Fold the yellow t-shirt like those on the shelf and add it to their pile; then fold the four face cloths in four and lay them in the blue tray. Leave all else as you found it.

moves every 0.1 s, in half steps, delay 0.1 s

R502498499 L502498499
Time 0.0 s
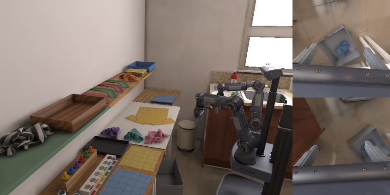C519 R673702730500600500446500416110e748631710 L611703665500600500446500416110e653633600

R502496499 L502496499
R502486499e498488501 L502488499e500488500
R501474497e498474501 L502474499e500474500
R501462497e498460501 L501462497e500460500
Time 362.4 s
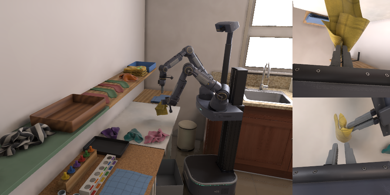C519 R539663748500600500481500402030e600567782 L543683740477535591403500476003e585590680

hold
hold
R504490505500498500507
R508476514500492500500
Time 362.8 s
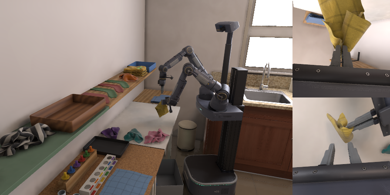C519 R539663748500600500481500402037e600567782 L543683740477535591403500476003e585590680

R509464520500488500508
R510462524500488500500
R509470522500484504500
R512486523499476507500 L502498499
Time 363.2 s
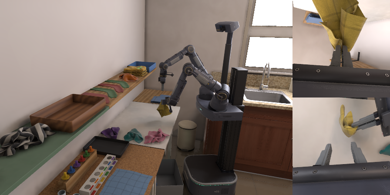C519 R541656753499600499490499401045e605565786 L543683740477535591403500476003e585590680

R514498527498470512500 L502490495495502498500
R514504529498468512500 L504474483483506496500e529460512
R514504527498468512500 L504460474472508495500
R513502525497468512500 L505456472467508494500
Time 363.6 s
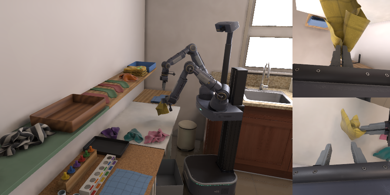C519 R543657759491600497515498401045e611562791 L544678737482547586402500480003e590583682

R513502525497468512500 L503456471467508494500
R513502525497468512500 L503458471469508494500
R515502524497466512500 L502460473467508494500
R515502524497468512500 L505468481466510497500
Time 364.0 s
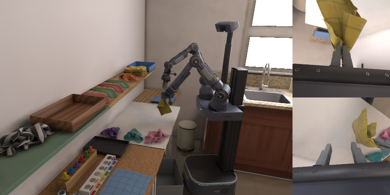C519 R545657764485598492535498406045e617561796 L544671732488564576401500485003e601573685

R515502524497468512500 L503470486465510500500
R513502525498468512500 L503474486465510500500e537484547
R512510517493470514500 L502472484465510500500
R506522504483472516500 L504472485464510498500
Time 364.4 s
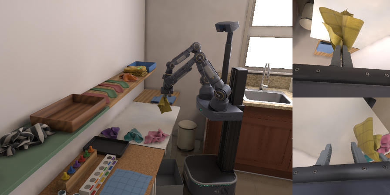C519 R548658769478596485555499417045e623560800 L544665729493581558400497492003e609568693

R505532491476474515500 L502472484464510498500
R502532488474474515500 L502474484465510500500
R501532487474474515500 L502474484465510500500
R503532488475476517500e484538559 L504470485465510500500
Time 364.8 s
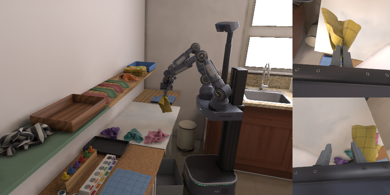C519 R548665767473589464570492429045e622564807 L544660726497593537400497500003e615568702

R503532488472476516500e484550570 L504468483465510500500
R506532489472474516500e483560577 L503468481465510500500
R504530490475474517500 L501470482464508498500
R503530488475474517500 L501470482464510498500e509520542
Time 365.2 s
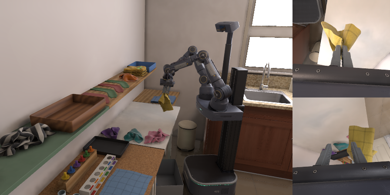C519 R548672765472577443582489444045e619575822 L544653723499599512400499507003e619570710

R504530490473476518500 L503476486473508498500e508518534
R506530489472474516500 L503486492
R507528491474474515500
R508530488474474515500 L503498497500500500500
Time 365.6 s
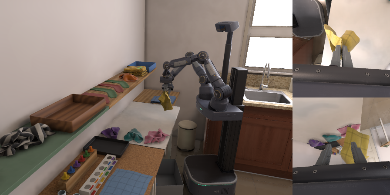C519 R549678763476561425592490462045e617594837 L544650721500600500401500511003e620572714

R506530489475476517500
R507530491473476518500
R508530492472476516500
R509530492474476515500 L501500497
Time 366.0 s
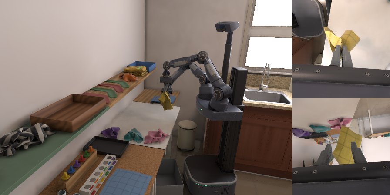C519 R550686761485541410598496482045e616615846 L544650721500600500401500511003e620572714

R508522492479480513500
R506510493
hold
R504498498
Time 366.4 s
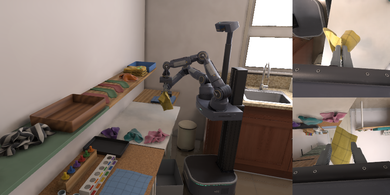C519 R551688761490534407599500489045e614625847 L544650721500600500401500511003e620572714

hold
hold
hold
hold
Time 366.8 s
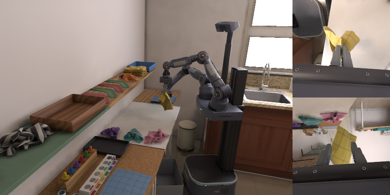C519 R551688761490534407599500489045e614625847 L544650721500600500401500511003e620572714

hold
hold
hold
hold
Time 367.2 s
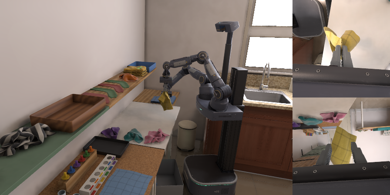C519 R551688761490534407599500489045e614625847 L544650721500600500401500511003e620572714

hold
hold
hold
hold
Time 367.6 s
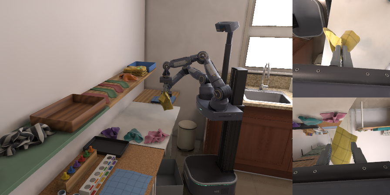C519 R551688761490534407599500489045e614625847 L544650721500600500401500511003e620572714

hold
hold
hold
hold
R501496493500504500500 L504498498500484500500
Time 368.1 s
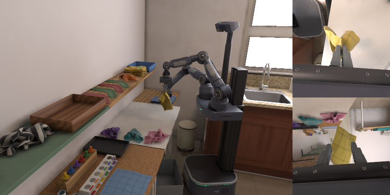C519 R551688761490534407599500489045e614625847 L544650721500600500401500511003e620572714

R501494487502508499500 L504498498500468500500
R502494484502512499500 L503498497500460500500
R501494487502512499500 L501500497500460500500
R501494487502512499500 L501500497500460500500
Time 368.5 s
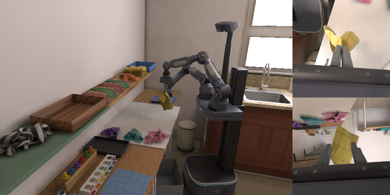C519 R551687758483535408598499482045e616624848 L544650721500600500401500485003e620573715

R500494485502512499500 L502498499500460500500e503512518
R502494484502514499500 L504498498500458500500
R501494487503514501500 L504498498500458500500
R501494487503512501500 L503500497500460500500
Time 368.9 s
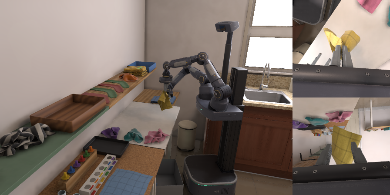C519 R550686756476536410597499474045e618623848 L544650721500600500408500461003e621575718

R501494487502512499503 L501500497500460500500
R502492484500512500500 L502498499500460500500
R501492487500512500500 L502498499501458502500e503514516
R501494487502512499500 L503498497500460500500
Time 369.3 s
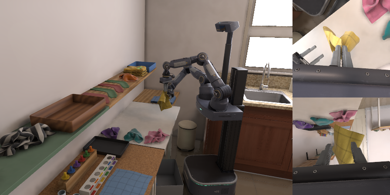C519 R550685753468537413594499465048e619624849 L544650721500600500425500433003e621577721

R501494487502512499500 L503500497500460500500
R500494485503512501500 L501498497500460500500
R502494484502512499500 L502498499500458500500
R503494486502512499500 L504498498500460500500
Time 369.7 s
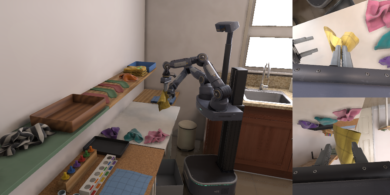C519 R550684751461538416591500458048e620624849 L544650721500600500444500417003e621579723

R501494487502512499500 L504498498500460500500e502512514
R501494487502512499500 L504498498500460500500
R503492486502512499500 L502500499500460500500
R503492486502512499500 L501500497501458502500
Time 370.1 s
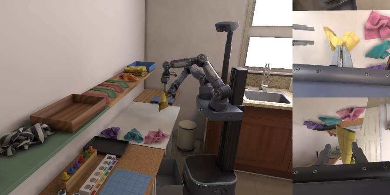C519 R550684748455540420587499450048e620625849 L544650721500600500471500404003e622581725

R503494486503512501503 L503498497501460502500
R501494487501512502500 L503498497500460500500e498514512
R501494487500512500500 L501498497500462500500
L502500499500474500500
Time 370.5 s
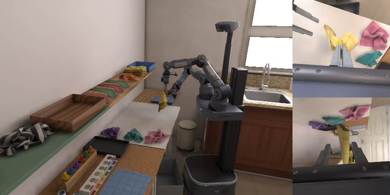C519 R549682746447540425582500442050e620628850 L544650721500600500502500400003e622583727

hold
hold
hold
hold
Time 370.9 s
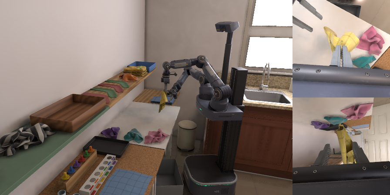C519 R549682745447540426581499441051e620628850 L544651721500600500507500400003e622583727

hold
hold
hold
hold
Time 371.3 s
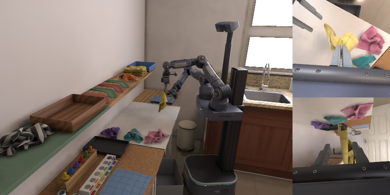C519 R549682745447540426581499441051e620628850 L544651721500600500507500400003e622583727

hold
hold
hold
R502498495500502500495
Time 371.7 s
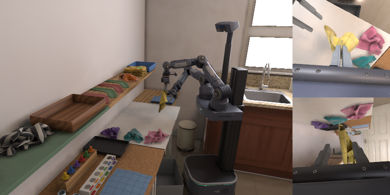C519 R549682745447540426581499441051e620628850 L544650721500600500507500400003e622583727

R496504484
R490510472500500500492
R485514465
R484514463503500501497
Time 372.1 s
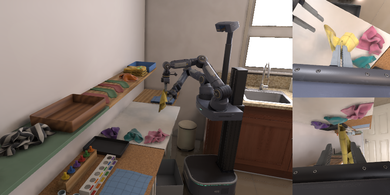C519 R548684742446540426581499441043e615632848 L544650721500600500507500400003e622583727

R484514463
R488514466500500500500
R492508477
hold
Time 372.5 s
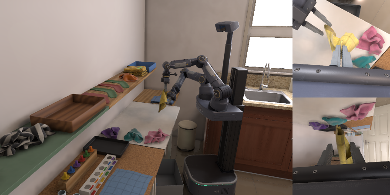C519 R545687735446541426581500441040e608637844 L544651721500600500507500400003e622583727

hold
R504498498500500500487
hold
hold
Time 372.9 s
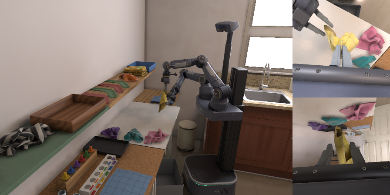C519 R544687735446541426581499441040e608637844 L544650721500600500507500400003e622583727

hold
hold
hold
R502498499501500502488
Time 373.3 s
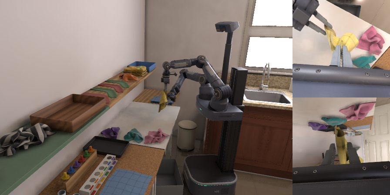C519 R544687735446541426581499441020e608637844 L544651721500600500507500400003e622583727

hold
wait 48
R501500497500500500492
R501500497500500500492
R503498497500500500492
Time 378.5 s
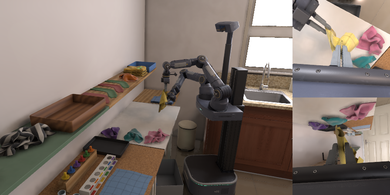C519 R544687735446540426581500441015e608637844 L544650721500600500507500400003e622583727

R504498498
R502498499500500500495
hold
hold
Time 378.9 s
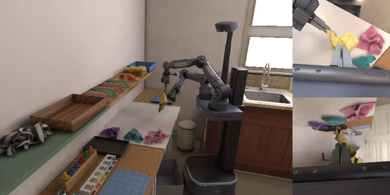C519 R544687735446540426581500441003e608637844 L544650721500600500507500400003e622583727

hold
hold
hold
hold
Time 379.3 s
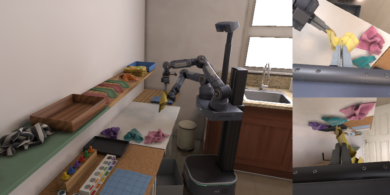C519 R544687735446540426581500441003e608637844 L544651721500600500507500400003e622583727

hold
hold
hold
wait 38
R501500506512494497500 L498510496500516500500
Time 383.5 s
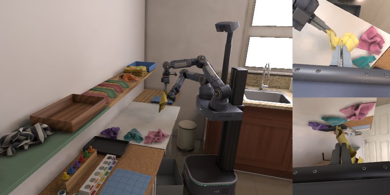C519 R544687735446540426581500441003e608637844 L544651721500600500507500400003e622583727

R496500515524486494500 L496522495500532500500
R492498521531484491500 L495530493500540500500
R490500522531484491500 L495530493500540500500e487508499
R492500523529484492500 L496530495500540500500
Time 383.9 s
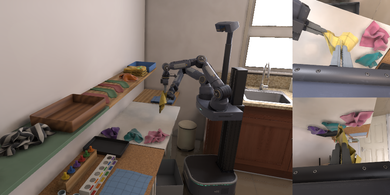C519 R543688738456556430586505450003e601611836 L543656720500600500482500402003e620583726

R491498524529484492500 L496530495500540500500
R492498523529484492500 L496530495501540502500
R492498523529484492500 L495528493501540502500
R493498525529484492500 L496528495500540500500
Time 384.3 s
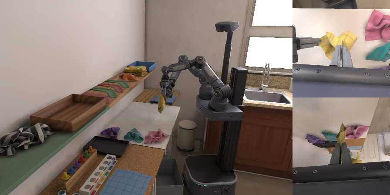C519 R541688744467572438592509462003e597589819 L541662720500600500455500411003e617584725

R491498525529484492500e490432404 L496528495500540500500e483510496
R491498524529484492500e489444409 L494530496500540500500e483510496
R491496524531484491500e491456417 L496530495500540500500e482510494
R493498525531484491500e491470428 L495530493500540500500e482506493
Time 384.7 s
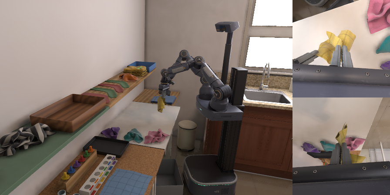C519 R539687748477583449596510473003e596577802 L540668719500600500434500425003e614585724

R494498527529484492500 L496530495500540500500e482508493
R491498525529486492500 L494530496501540502500e482508493
R491496525529486492500 L494528496501540502500e481508491
R491496525531484491500 L495530493500540500500e481508491
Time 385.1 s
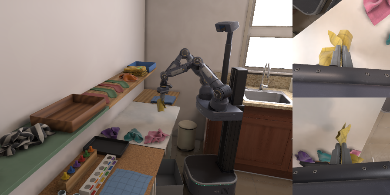C519 R537687754487593465598509485003e594574790 L538674719500600500416500446003e611586723

R492496527531484491500 L496530495500540500500e478508490
R491496525530484494500 L496528495500540500500e481510491
R492496527529484492500 L495528493501540502500e481510491
R490494528529484492500 L496528495500540500500
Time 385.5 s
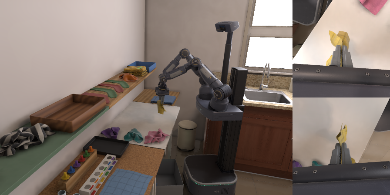C519 R534686760496599487600504499003e592574780 L537682718500600500403500476003e607588721

R491494525527486493500 L494526496500536500500
R494494516518490497500 L497518497500524500500
hold
hold
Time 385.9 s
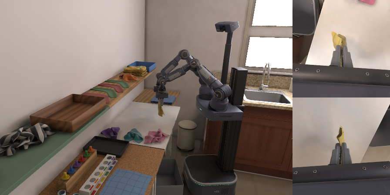C519 R533686764500600500600500507003e590574775 L536686717500600500400500493003e605589719

hold
hold
hold
hold
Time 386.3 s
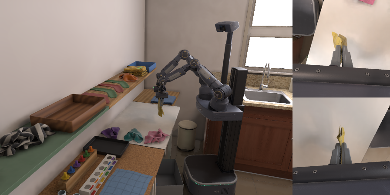C519 R533686764500600500600500507003e591574775 L536685717500600500400500493003e605589719

hold
hold
hold
hold
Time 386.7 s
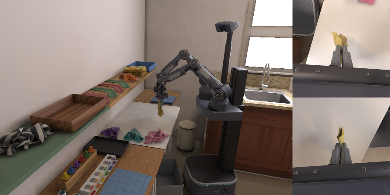C519 R533686764500600500600500507003e591574775 L536685717500600500400500493003e605589719

hold
hold
hold
hold
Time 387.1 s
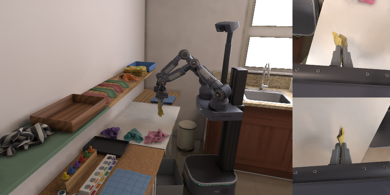C519 R533686764500600500600500507003e591574775 L536685717500600500400500493003e605589719

R473526494500500504500 L473526494500500504500
R444552487499500509500 L444552487500500511500
R428568485500500511500 L429570480500500511500
R435562486499500513500 L436564482501502513500e454562494
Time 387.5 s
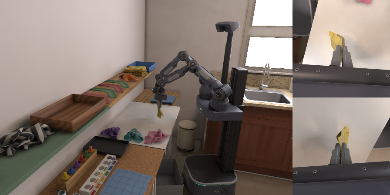C519 R525693763496600500600504507003e583582773 L528692716496600500400496493003e598596718

R472556490499500513500 L472556490499500513500e478542505
R510546498499500513500 L510544498499500513500e504514516
R533540501499500513500 L532540504499500513500
R535538500499500513500 L535540500499500513500
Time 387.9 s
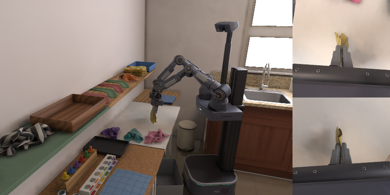C519 R521704762488599499599512507003e580587772 L524704714488599499401488494003e597601720

R538540501499500513500 L538540501499500513500
R542540502500500515500 L544538501500500515500
R546536502498500516500 L546534502498500516500
R548534501498500516500 L548534501498500516500
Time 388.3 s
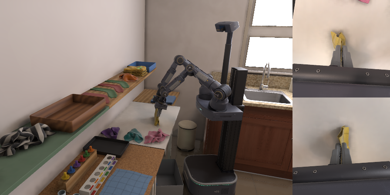C519 R530713762476597498597524506003e580587769 L533713715476597499403476494003e601599723

R547536504500500515500 L546538502499500513500
R545538503499500513500 L544538501499500513500
R544540501499500513500 L544540501500500515500
R545538503500500515500 L545540503500500515500
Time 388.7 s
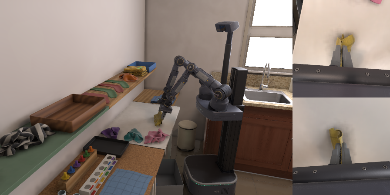C519 R539721763467594497594533506003e578590764 L542721715467594498406467494003e600598722

R544536501500500515500 L544536501500500515500
R544532501500500515500e483538475 L544532501497500514500
R545532503500500515500e481544480 L544530501498500516500e460516458
R543530503499500513500e482546477 L543530503499500513500e461524464
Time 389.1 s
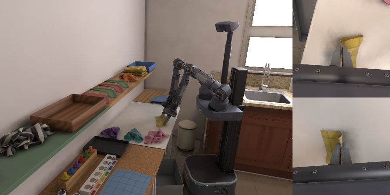C519 R548729763457590497590543506003e575598757 L551728716457590497410457494003e594599714

R536522502499500509500 L535522500501500508500
R530516500 L529516503
L516506502
hold
